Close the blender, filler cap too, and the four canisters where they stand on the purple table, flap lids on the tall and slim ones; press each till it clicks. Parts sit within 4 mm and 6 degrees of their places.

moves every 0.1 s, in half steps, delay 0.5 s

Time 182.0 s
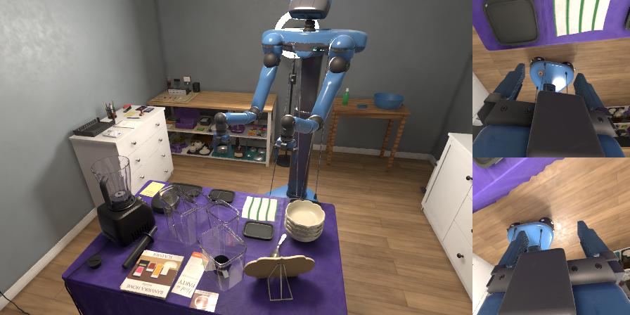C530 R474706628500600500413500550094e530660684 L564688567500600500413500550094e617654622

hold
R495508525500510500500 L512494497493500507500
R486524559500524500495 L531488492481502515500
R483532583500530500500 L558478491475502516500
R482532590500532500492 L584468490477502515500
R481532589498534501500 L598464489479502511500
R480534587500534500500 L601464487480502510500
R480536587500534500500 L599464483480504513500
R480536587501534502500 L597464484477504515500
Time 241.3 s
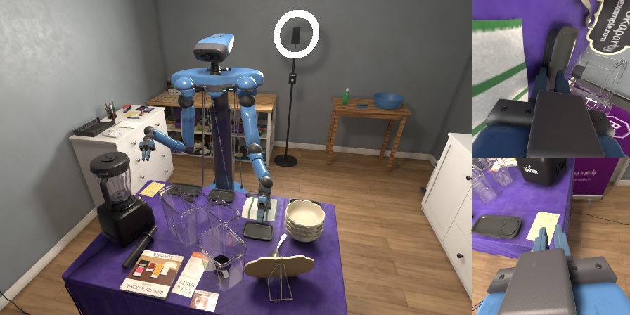C530 R348715623504549413400500495016e402734703 L527748509479551417487414450018e526708636

L502488504488500503500
L501472506472500506500
L502462510467502509500
L503452512463502511500
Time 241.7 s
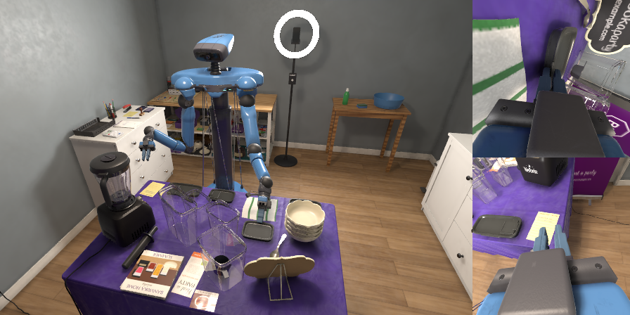C530 R347715623504548413400500495016e402734703 L527747509479550416488414451008e526708636

L503448516462500509500
L504446522464500508500
L503436536467502509500
L502430552471506509500
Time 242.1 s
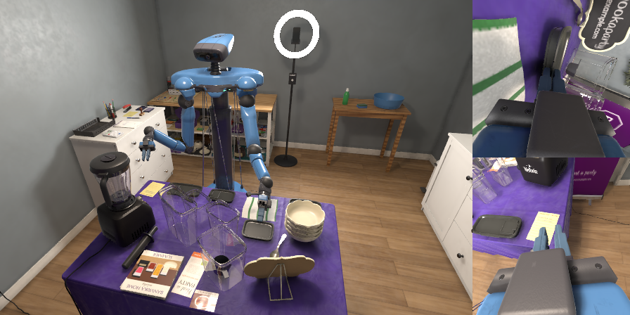C530 R347715623504549413400500495016e402734703 L527743510478538410490408463005e527713642

L496430572483512506500
L488432585492516502500
L475438589498516501500
L461446587500516500500
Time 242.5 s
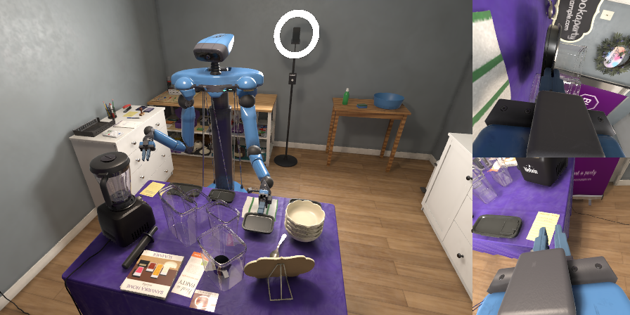C530 R347715623504549413400500495016e402734703 L527732514475512404497401489003e527719650

L441458578498518501500
L421470567498518501500
L408482558500514500500
L401490548500514500500
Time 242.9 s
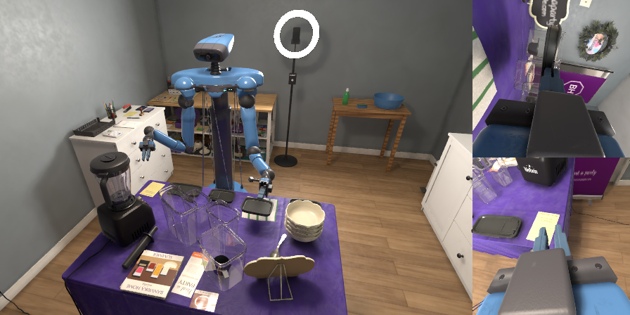C530 R348715623504549413400500495016e402734703 L526717530467500406499400500003e526727664

L397496543500514500500
L395498540500512500500
L395500535500512500500
L395500531500512500500
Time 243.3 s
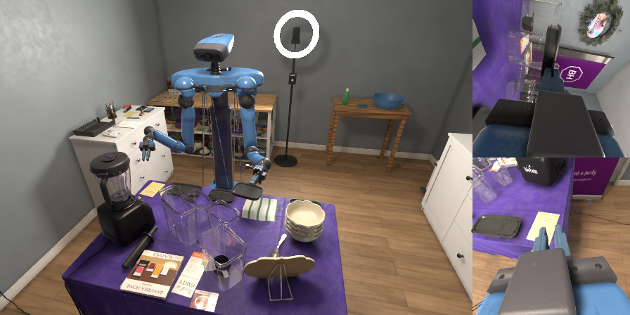C530 R348715623504549413400500495016e402734703 L512709546456500410499400500003e521731676

L394502518500516500500
L394504499500518500500
L403506468500520500500
L416508442500522500500
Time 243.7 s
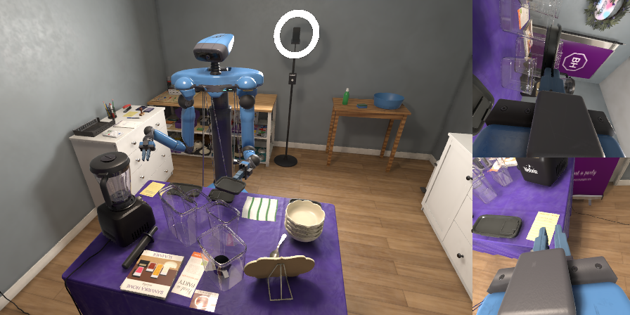C530 R347715623504549413400500495016e402734703 L489708555448500415499400500003e517733682

L433508421500522500500
L451508417500518500500
L476502447500510500500
L494500483
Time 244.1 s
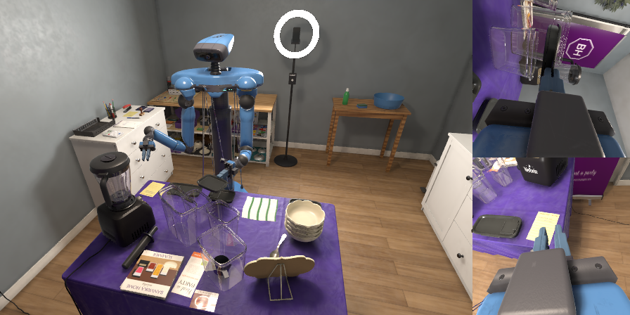C530 R347715623504549413400500495016e402734703 L466709557438500421499400500003e513731677

hold
L503498501
L502500499
L500512496502502499500
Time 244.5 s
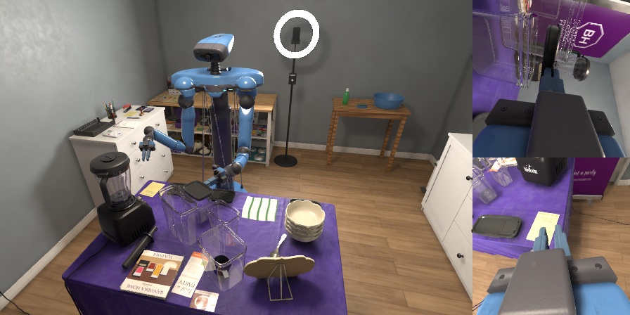C530 R347715623504549413400500495016e402734703 L452711541427500431500400501003e509724658

L502524495503502497500
L503524497503500497500
L501518502503500497500
L501516502503500497500
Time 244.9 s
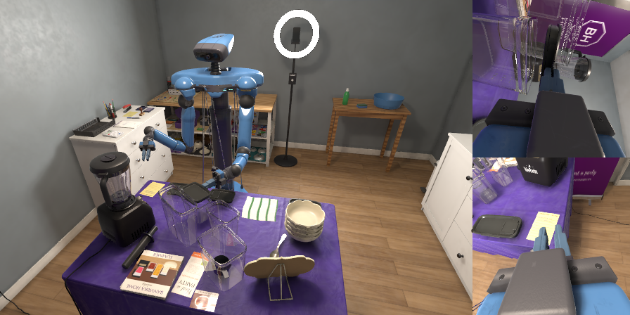C530 R348715623504548413400500495016e402734703 L452711541427500431499400500003e509724658

L500514500504500498510
L500508500502500499508
hold
hold
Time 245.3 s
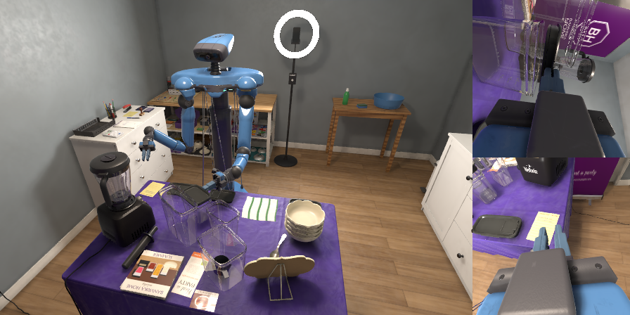C530 R347715623504549413400500495016e402734703 L452715540427503432497400498003e509724658

hold
hold
L501500502
L507500506
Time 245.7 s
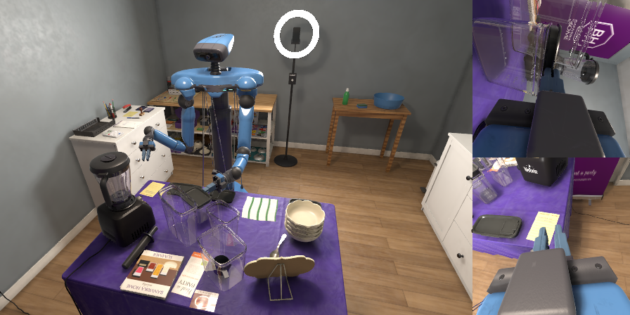C530 R347715623504549413400500495016e402734703 L452718540427505432496400497003e509724658

L513498514
L517498517
L516498515
L510500508
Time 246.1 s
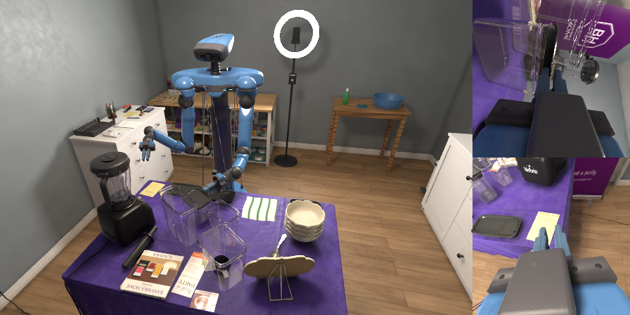C530 R347715623504549413400500495016e402734703 L452718540427505432496400497011e509724658

hold
hold
hold
L494480496509502491489
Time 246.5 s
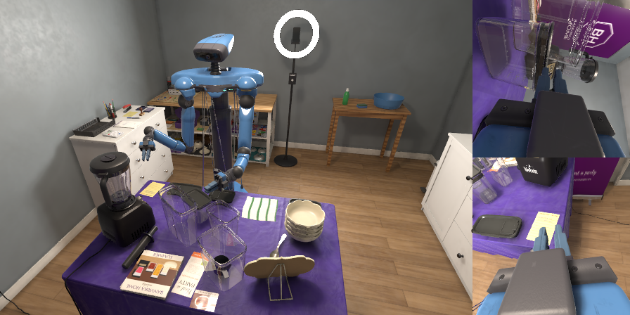C530 R348715623504549413400500495016e402734703 L455717543427505432496400497011e510726661

L486466489518500481500
L470476472520498477500
L454496457522498477500
L446506450523500474500
L450510453521500475500
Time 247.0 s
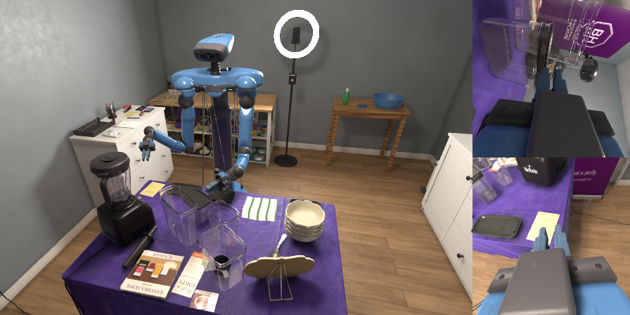C530 R347715623504549413400500495016e402734703 L455718543427507432495400496011e510725660

L469518470515498484500
L487528491507498492500
L497532499
L500530500
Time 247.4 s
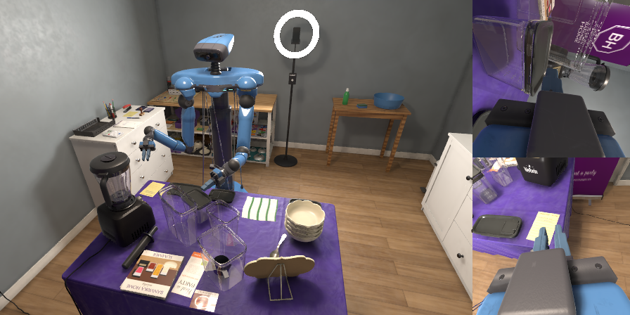C530 R347715623504549413400500495016e402734703 L448714536430529435478404480000e504717647

L503536501
L503546501
L501548502
L500542500
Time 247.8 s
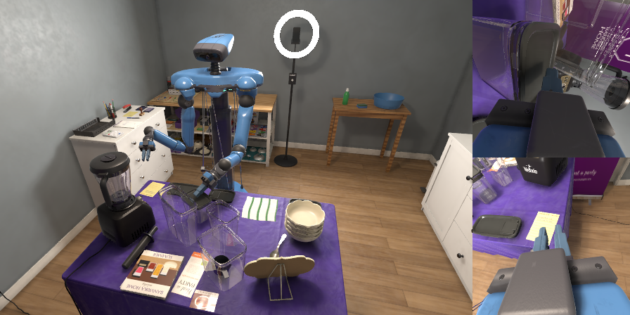C530 R347715623504549413400500495016e402734703 L442718530434543438469410471000e501712642

L500524500
L500504500
L500484500
L500468500
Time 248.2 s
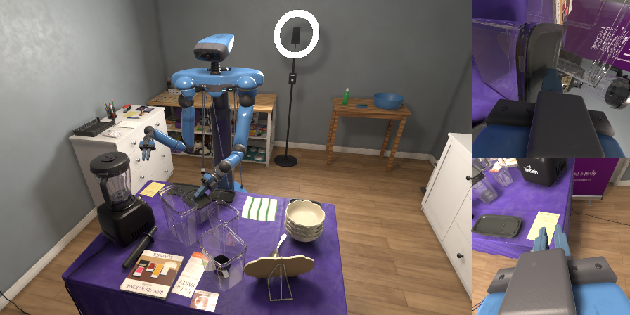C530 R348714624504548412400500495016e402734703 L442719531433539436471408475000e501713643

L501470502
hold
L501498502
hold
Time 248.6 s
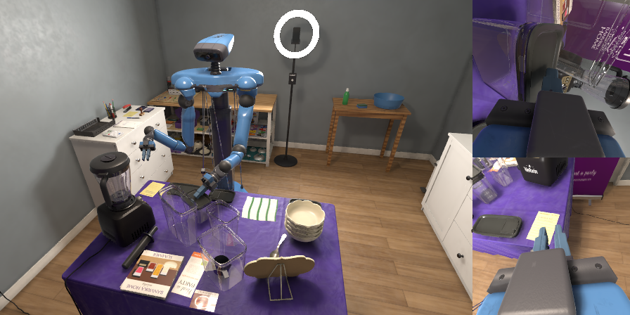C530 R347715623504549413400500495016e402734703 L442719530434542437469409472000e501712642

R503500497501500502500 L503496501
R520494482500496515500 L521478512497502495500
R539488466499492527500 L545464526494502487500
R547486458500490533500 L569474539490502483500
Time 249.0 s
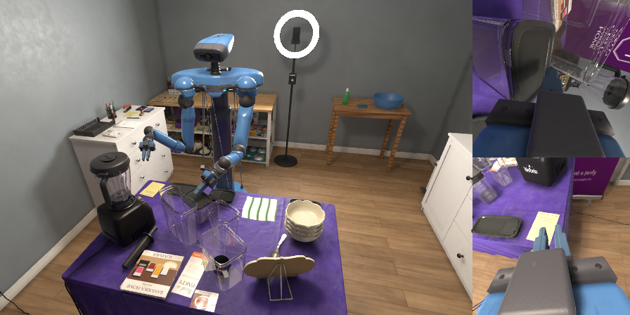C530 R348715623504548413400500495016e402734703 L442714531434543438469410471000e501711641

R549486458501492535500 L583496552488504479500
R549488458498492534500 L591506555488504475500
R548488460498490534500 L591506555487504473500
R547492463500490533500 L590508556487504473500
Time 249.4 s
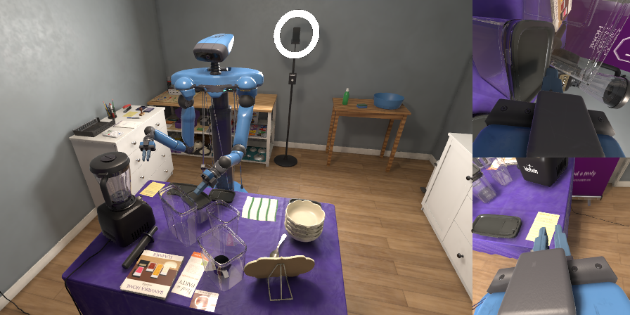C530 R350714620503549413401492493016e404734703 L445711532435544438466410473000e502713643

R548496465500490533500 L592508556486504475500
R550500470500490533500 L592506556486504475500
R553504476500492533500 L591506555488504475500
R554510479498492534500 L591508555488504475500
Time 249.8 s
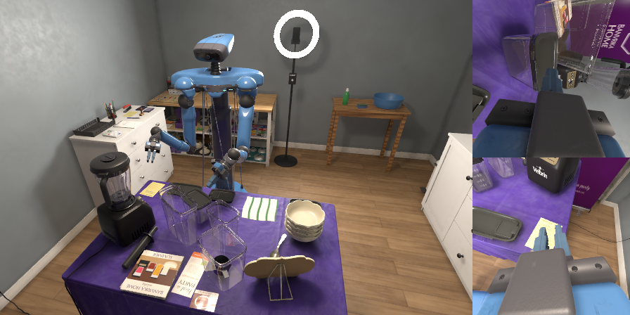C530 R361711610496549413407467486016e408734705 L463710543442549435450415481000e510721652

R557518485500490533500 L592508556487504473500
R558526491500490533500 L592506556487504473500
R558534497500490533500 L592504556488504475500
R562544506500490533500 L594506556488504475500
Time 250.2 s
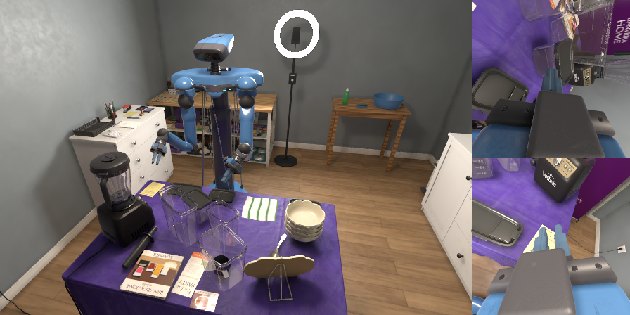C530 R372711603490547412419444480016e410734708 L483711556450552431434425491000e516727663

R566550514500490533500 L591506555487504473500
R567556517500492533500 L591506555487504473500
R567558517500492533500 L592504556486504475500
R566558518500490533500 L594504556486504475500
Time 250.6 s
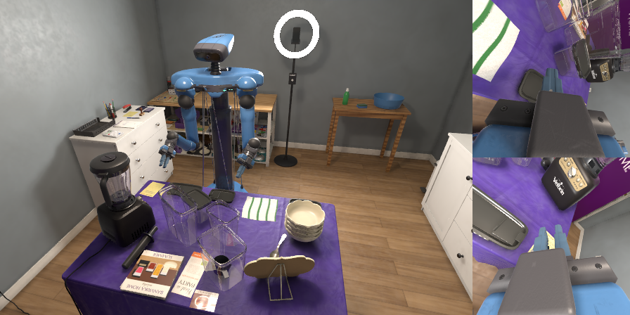C530 R385716600484543411438426475016e412733718 L503713568458555428421439500000e521731674

R567560520500490533500 L593506554487504473500
R567560520500490533500 L591506555487504473500
R563554517499490531500 L591504555488504475500
R538532511500494520500 L593504554488502475500
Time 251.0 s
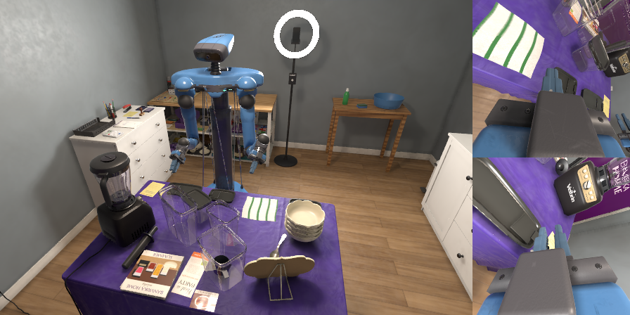C530 R399727603479539410461412471016e406731732 L524714581466555423411456508000e523733685

L593504554486502474500
L594504556486504474500
R500498500500500500500 L586504553489504476500
R500500500 L555502532493502485500
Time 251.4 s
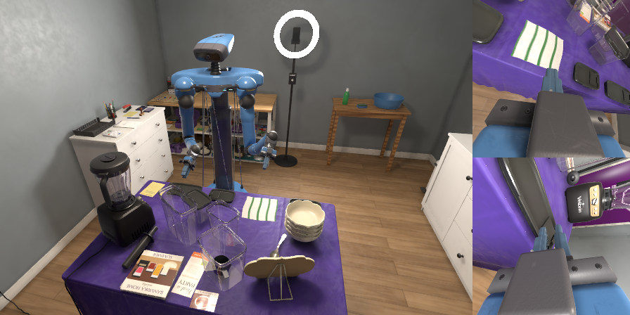C530 R416741608477532408490405470016e396729734 L546715595475553419404477515000e523734692

hold
hold
hold
R495514485
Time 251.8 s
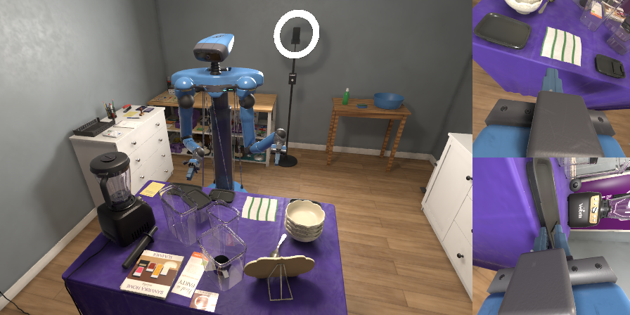C530 R418743608477531408493405469016e395729734 L566715607482548414402497519000e524734695

R493528470
R492526468
R493514470
R492506473
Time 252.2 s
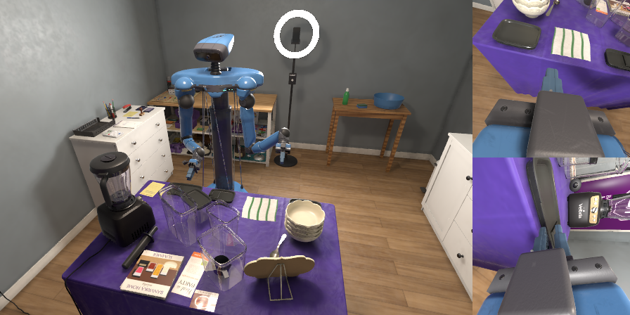C530 R417743608477531408493405469016e395729734 L568716608483548414402500519000e524734695

R494502477
R496500486
hold
R500498500
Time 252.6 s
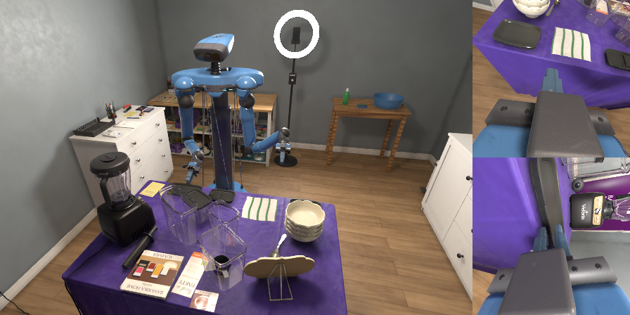C530 R416748602477531408493405469016e399731730 L568716608483548414402500519000e524734695

R500498500500500500484
hold
R500500500
hold
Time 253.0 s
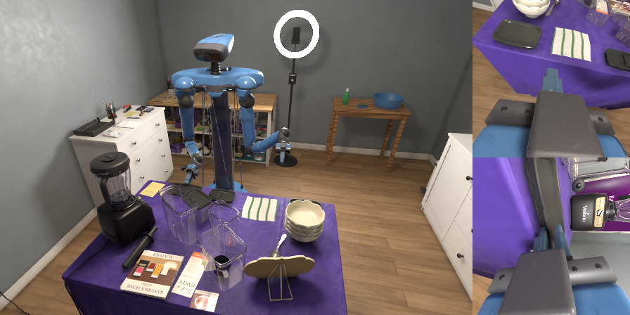C530 R415748598477531408493405469016e401731728 L568716608483548414402500519000e524734695

hold
hold
hold
hold
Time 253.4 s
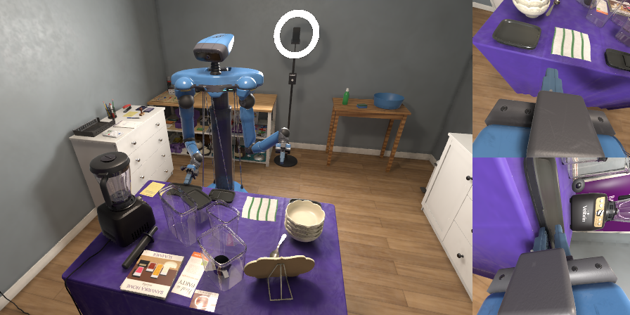C530 R415748598477531408493405469015e401731727 L568716608483548414402500519000e524734695

hold
R499476498488502503500
R498448496475502507500
R498428492468502508500
R493418490468502508500
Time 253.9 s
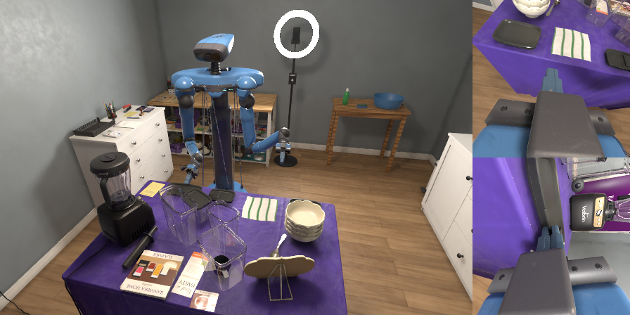C530 R415748598477531408493405470005e401731727 L568716608483548414402500519000e524734695

R478412486473510508500
R461414483481520507500
R447420480490526502500
R438428480496532502500
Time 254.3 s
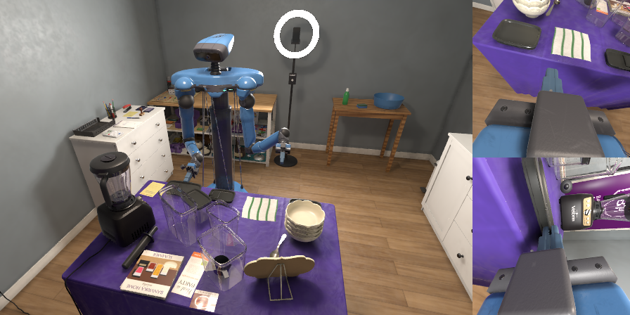C530 R414736597474513404497401488003e401731728 L568716608483548414402500519000e524734695

R436430481500534500500
R437430483500534500500
R437432483500532500500
R440436484500530500500
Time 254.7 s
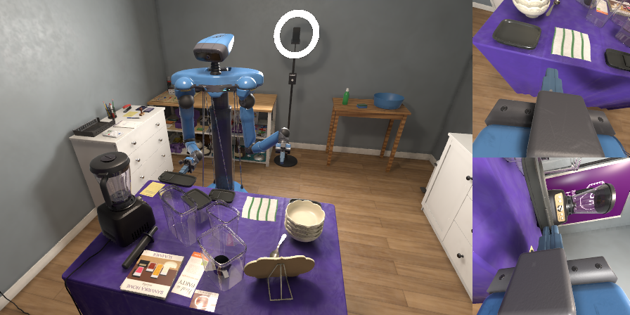C530 R405718593459501409500400499003e403733723 L568716608483548414402500519000e524734695

R463460491498520501500
hold
hold
hold
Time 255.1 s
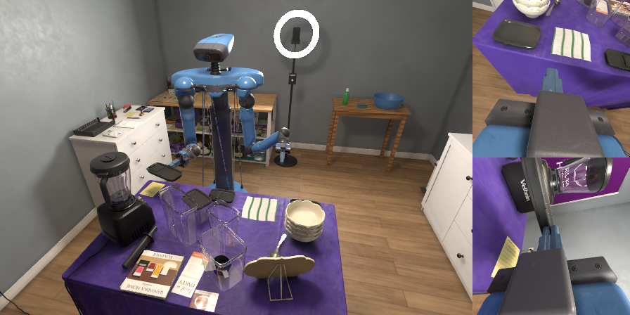C530 R391703589438501422500400499003e408734708 L568716608483548414402500519000e524734695

hold
hold
B500501504
B501503516
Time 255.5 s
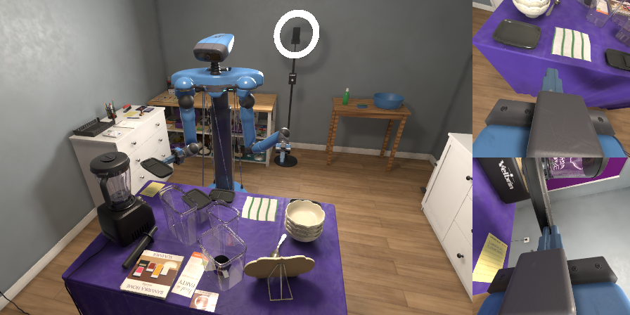C530 R388700588433500426500400500003e410734702 L568716608483548414402500519000e524734695

B502506533
B503509548
L504502500500500500500 B504511559
B504512564
B503512564
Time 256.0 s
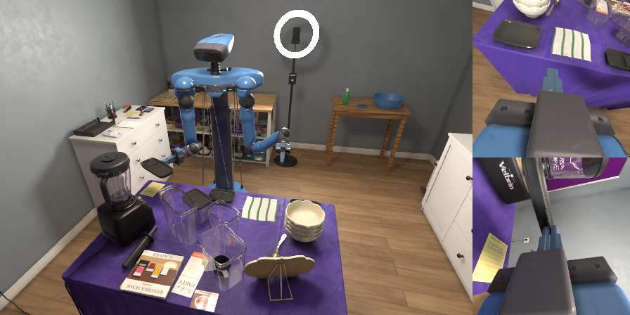C530 R389700587434500425500400500003e411734701 L569715609484548414402500518000e525734696

B503511558
B503509548
B502506533
B501503516
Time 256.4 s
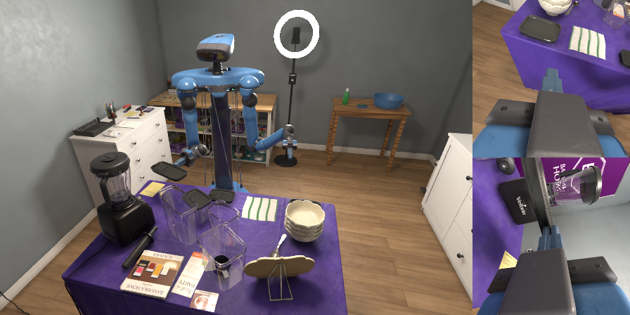C530 R420700574449500414500400500003e420734690 L594716628500548412400500500000e533734705

hold
hold
hold
hold
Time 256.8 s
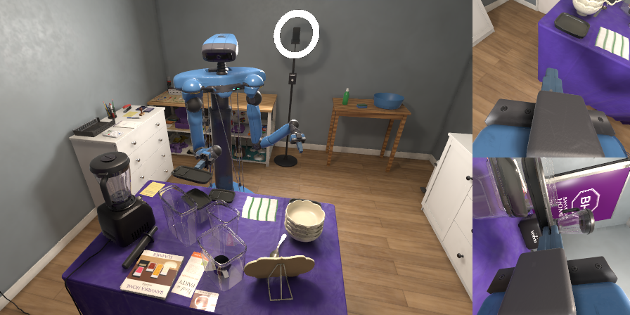C530 R445700568461500408500400500003e429734683 L609716646512548413401500486000e539734714

hold
R487466471500516500500
R473434440500532500500
R471430422500536500500
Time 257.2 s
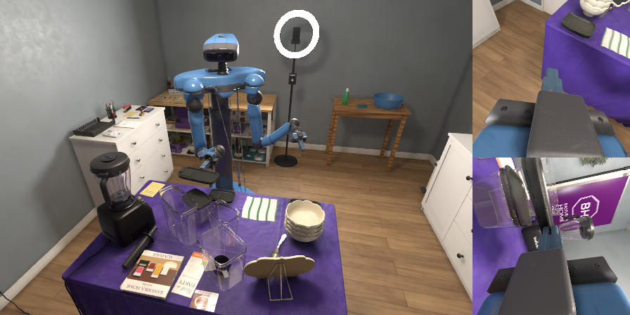C530 R447700568463500407500400500003e430734683 L610715648514548413401500484000e539734714

R475438418500534500500
R476448412500528500500
R480460405500524500500
R483476399498518500500
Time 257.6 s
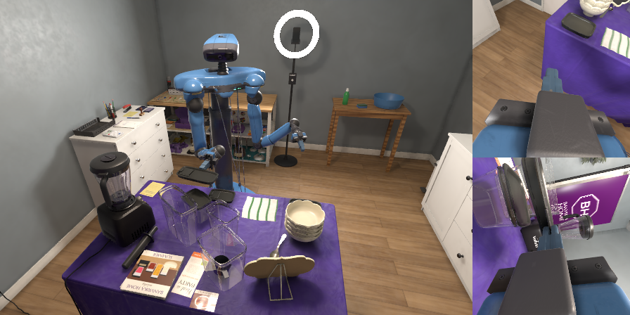C530 R445695564455500411500400500003e436733672 L610715648514548413401500484000e539734714

R487490395498514500500
R489500393500510500500
R491504392500506500500
R491506396500506500500
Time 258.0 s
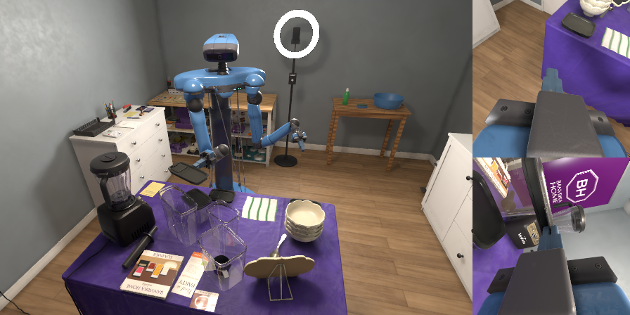C530 R439681542433500426500400499003e448723646 L611716648514548413401500484000e539734714

R491508402500506500500
R496506436
R500504476
R502502498
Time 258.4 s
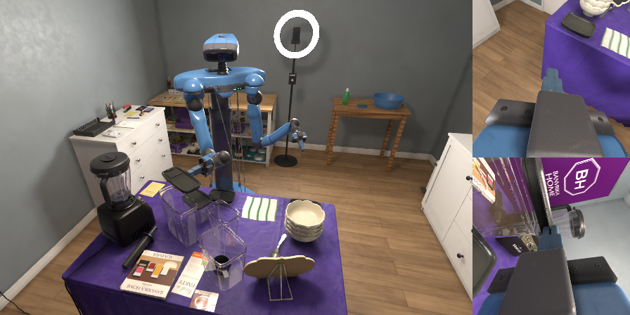C530 R437680518426499433501400500003e451709627 L611716648514548413401500484000e539734714

hold
hold
hold
hold
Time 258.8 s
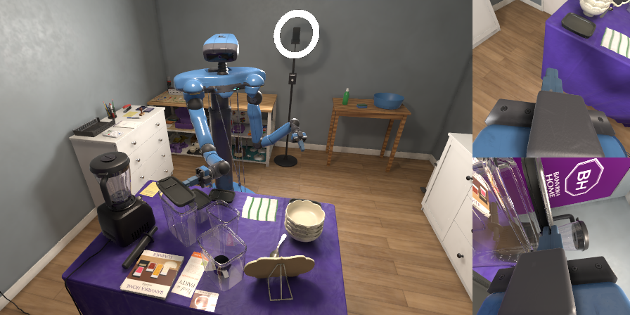C530 R435681504424499435501400500003e453696616 L611716647514548413401500484000e539734714

R502500502
hold
hold
hold
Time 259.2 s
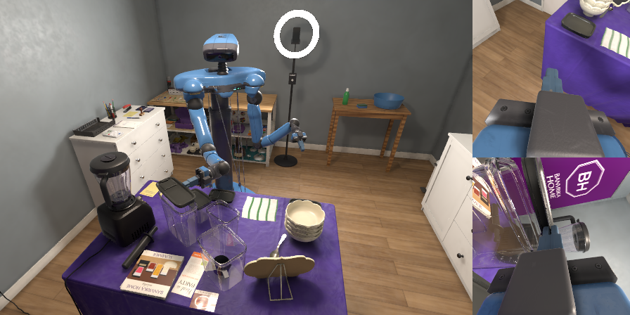C530 R435681504424499434501400500003e453696617 L610716648514548413401500484000e539734714

R500512500
R500526500
R500526500502500498500
R500520500504500496500
